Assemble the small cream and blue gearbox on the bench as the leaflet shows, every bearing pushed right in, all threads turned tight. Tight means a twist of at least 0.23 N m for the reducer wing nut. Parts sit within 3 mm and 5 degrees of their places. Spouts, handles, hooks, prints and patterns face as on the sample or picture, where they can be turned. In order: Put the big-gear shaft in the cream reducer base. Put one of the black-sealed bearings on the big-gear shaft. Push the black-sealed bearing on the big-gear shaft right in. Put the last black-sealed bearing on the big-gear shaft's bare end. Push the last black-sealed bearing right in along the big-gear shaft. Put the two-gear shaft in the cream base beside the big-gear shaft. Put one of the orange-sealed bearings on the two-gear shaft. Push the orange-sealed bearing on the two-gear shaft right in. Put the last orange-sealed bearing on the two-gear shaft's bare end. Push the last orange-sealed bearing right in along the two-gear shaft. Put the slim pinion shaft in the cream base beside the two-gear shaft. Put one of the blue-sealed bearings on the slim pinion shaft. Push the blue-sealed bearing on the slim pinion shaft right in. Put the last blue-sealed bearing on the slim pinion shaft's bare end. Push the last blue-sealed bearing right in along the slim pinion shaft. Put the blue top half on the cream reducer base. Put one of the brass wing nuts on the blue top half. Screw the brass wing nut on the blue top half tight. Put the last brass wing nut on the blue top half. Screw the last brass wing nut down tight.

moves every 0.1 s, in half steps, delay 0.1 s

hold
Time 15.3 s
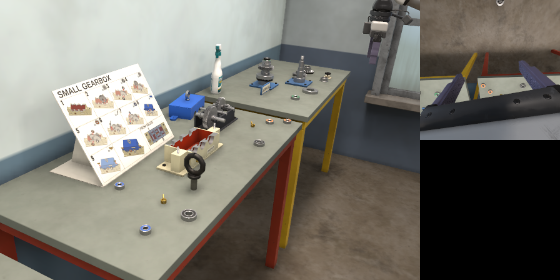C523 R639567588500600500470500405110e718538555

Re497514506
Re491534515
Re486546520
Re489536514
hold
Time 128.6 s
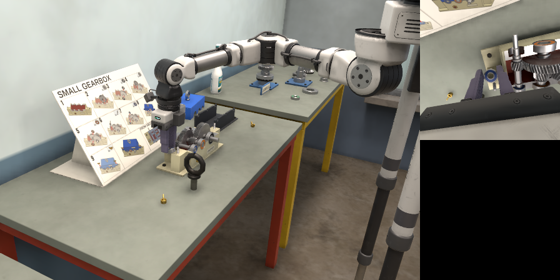C523 R473628518501600501546499589027e547557569

R505518495
R509514494
R509508494
R498504500
R482498507e491496492
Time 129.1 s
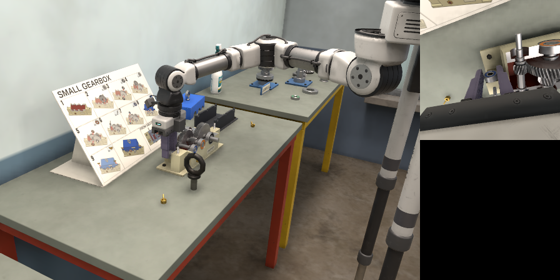C523 R474631517500600501546499589027e547559569

R460492519e481490484
R439488531e472494475
R434488541e472498475
R445486545
R472492552
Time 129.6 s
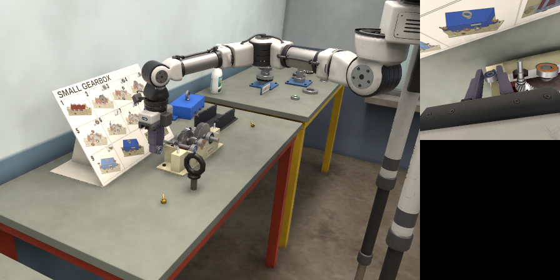C523 R461630524501600501546499589026e541558563

R501494559
R520500555
R525500541
R518500524
R508500510
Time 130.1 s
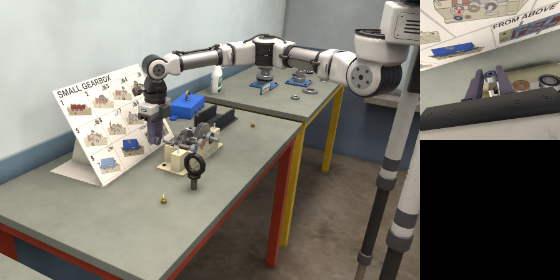C523 R462629537501600501546499589026e547558569

hold
hold
hold
R502500500500500502490
R502500500502500502490
R504500499502500502490e502492502
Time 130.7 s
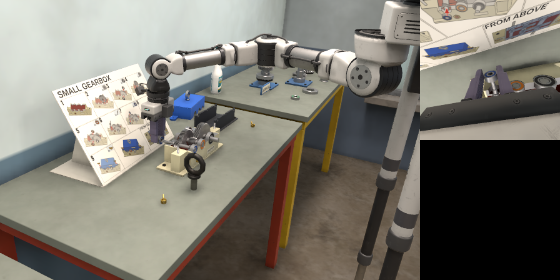C523 R463629538500600501546499589026e548558569

R507500495
R511500494
R513502494
R514500492
R516500491
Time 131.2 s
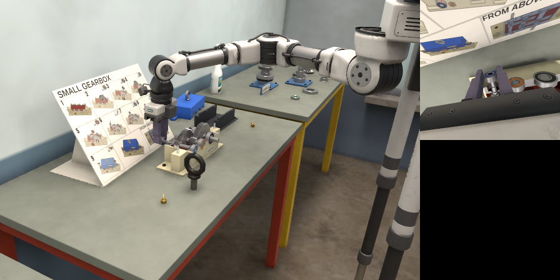C523 R466629536499600501546499589026e550557571

R516500491
R516500493498500498500
R516500491497502493500
R516500491496500491500
R521502488494500487500
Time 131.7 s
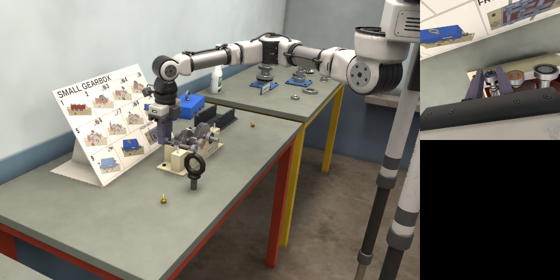C523 R469629535501600500547499588026e551558572

R523502486492500486500
R523502488
R529502485496500491500
R530502483
Re500494500
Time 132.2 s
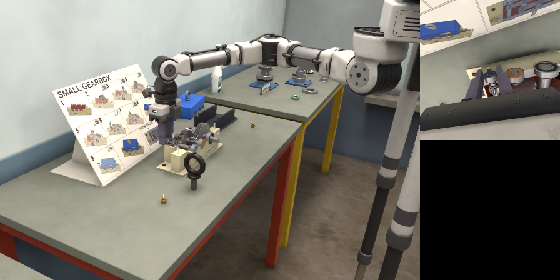C523 R470629534503600498547500589026e552558572

hold
hold
R523502488496500491510
R516502491497500493507
R511500494499500494500
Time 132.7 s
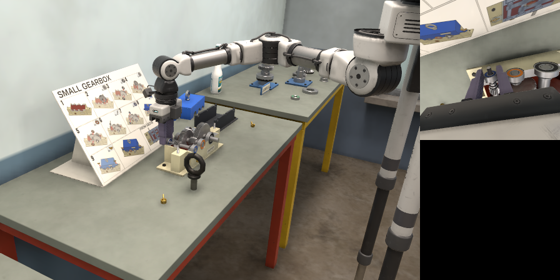C523 R470629534502600499547500589026e552557572

R507500495499500496500
R505500497
R502500500
R493502505496500489500
R484502509493500484500
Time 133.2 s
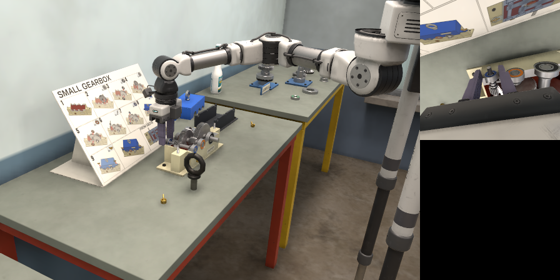C523 R470629535505600498546500589033e550558571

R487502506
R494502501499500496500
hold
hold
hold
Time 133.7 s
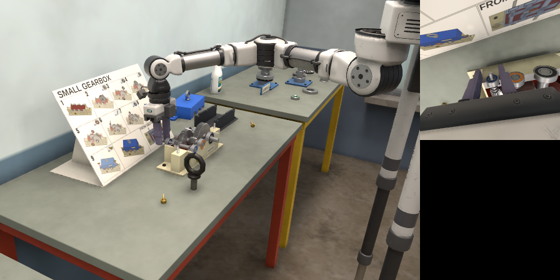C523 R468629535510599496546499589033e547559569

hold
hold
R500500502
hold
hold
hold
R500500498500500500478
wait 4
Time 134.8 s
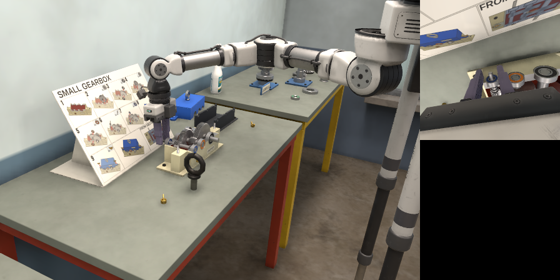C523 R468629535510599496546499589014e547559569

R502500498
R509500496
R514500492
R516502493
R521504488
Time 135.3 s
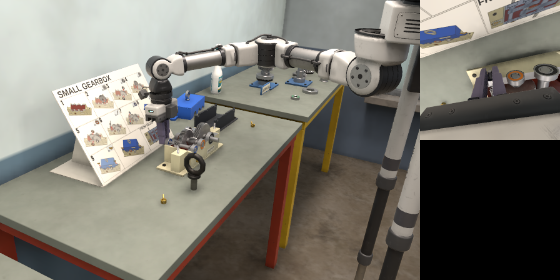C523 R469629535509600496547499588011e549559570

R523506486
R525508486
R527508485e507500505
R534510482e505496505
Re503502507
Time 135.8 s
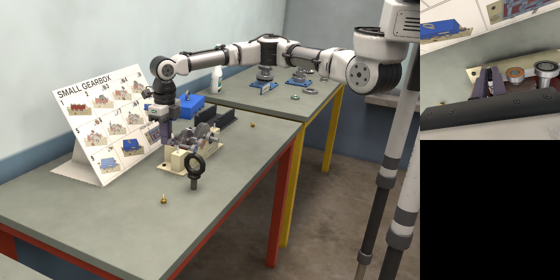C523 R470629534505600498547500589011e551557572

R534510482
hold
hold
R514506492
R498502500
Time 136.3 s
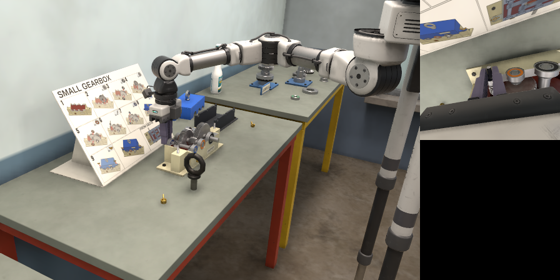C523 R470629534505600498546500589011e551557571

R493500503
hold
hold
hold
R500500500
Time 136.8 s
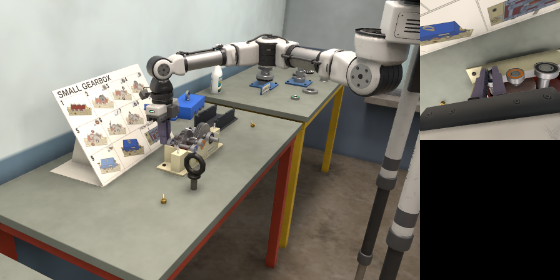C523 R470629534510599496546499589011e548559570

hold
hold
R498502502
hold
hold
hold
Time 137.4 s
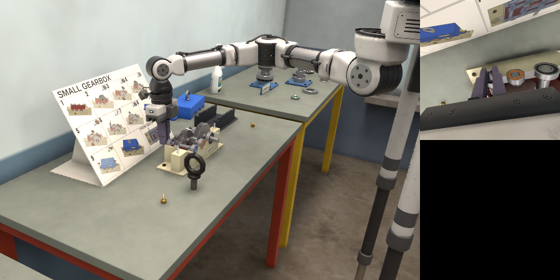C523 R469629535510599496546499589011e548559569

R500486500500500500519
R500470500
R502450500
R502436500e502460500
R500442500
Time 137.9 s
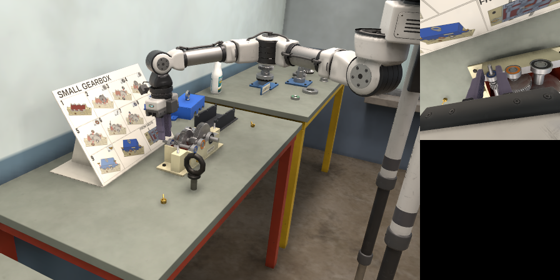C523 R469621535510599496547499589030e549553570

R500462498
R500484498
R500496500
hold
hold
B502498497
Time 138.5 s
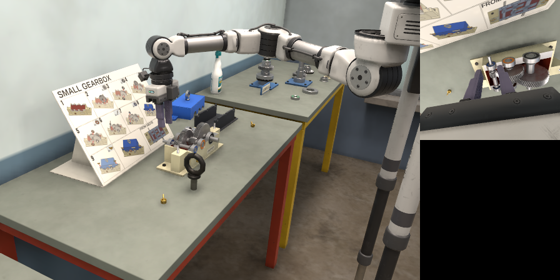C523 R469614535510599496546499589030e549551570

B507491490
B515481480
R499502504 B522472470
B526467464
B527466463
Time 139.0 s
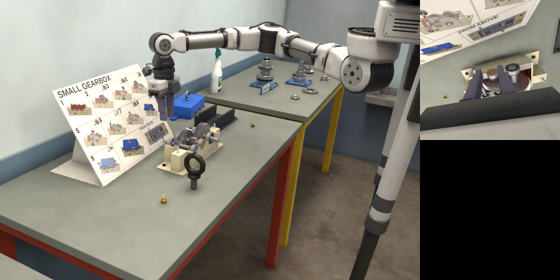C523 R469614559509599495553499585030e552551592

B525467465
B521472469
B516480477
B508490488
hold
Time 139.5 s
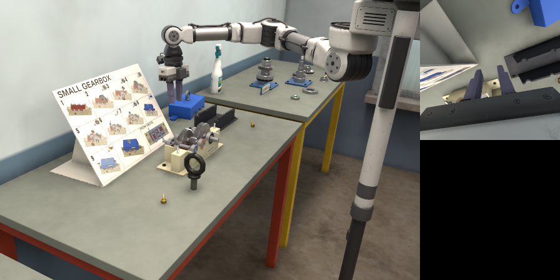C523 R473615599509599494562499579030e558551618

hold
hold
hold
hold
hold
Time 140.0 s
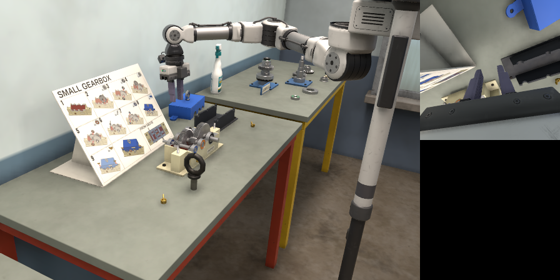C523 R473614597509599494562499579030e558551617

hold
R500500502
R502498513500506500500
R503498527502516500500
R505498538502536498500
R507496542505558497500e511490504
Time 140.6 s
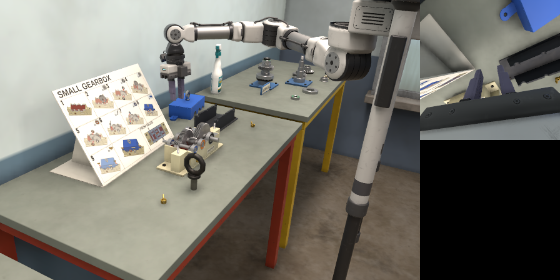C523 R474614603508599494572498569030e559551618

R507496540507576497500e513484505
R507496538507586497500
R506496536507590497500
R504496535507592497500e508490503
R504496535507592497500e510484502
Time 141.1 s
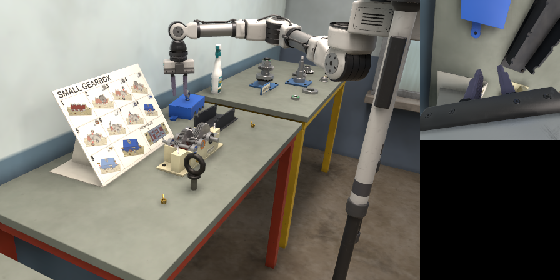C523 R475613614507600495599493488030e562548619

R506496534507590497500e510486502
R506498534507590497500e506496503
R504496533507590497500e508490501
R506498534504590499500e506492503
R506498534504590499500e508490501
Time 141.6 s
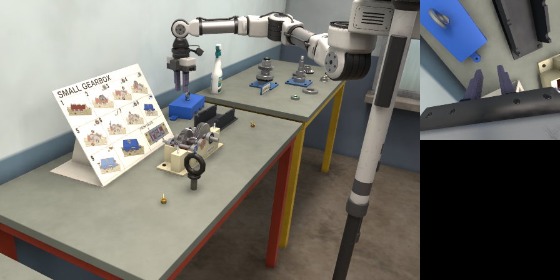C523 R477612622505600496563494423030e565545620

R506498536504592499500e506492501
R504496533504592499500e502492500
R504496533504590499500e504494501
R506498534504590499500e504494501
R506500536504592499500e504490499
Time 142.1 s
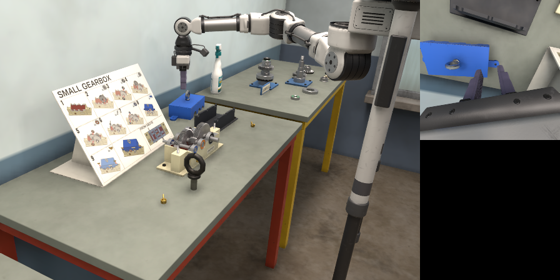C523 R478612631504600497483498401030e566543620

R506498536502592500500e502492500
R504498533502590500500e500496500
R506500534502590500500e502496500
R504500533502590500500e500492498
R506500534502590500500
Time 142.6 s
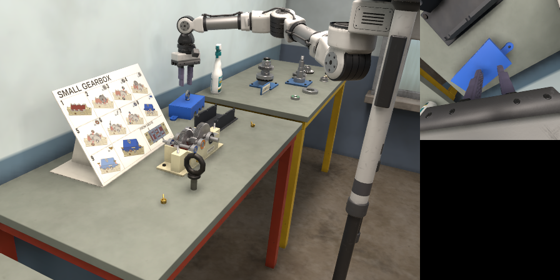C523 R479611641502600498415501448030e566542620

R504502535502590500500
R505504538502590500500
R507512542502582500500e496506499
R506520546502568502500e494508499
R504526531500540502500
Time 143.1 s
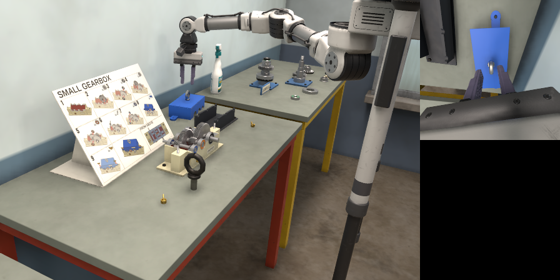C523 R481614652501600499403501523030e565543620

R502528513500516500500
R499518504
hold
hold
hold
hold
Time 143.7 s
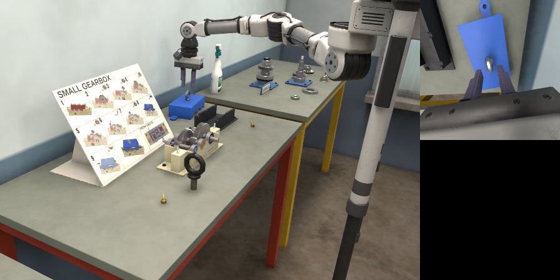C523 R481618653501600499404501529030e564545620

hold
R502498498
hold
R500500498
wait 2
R500512500e498500502
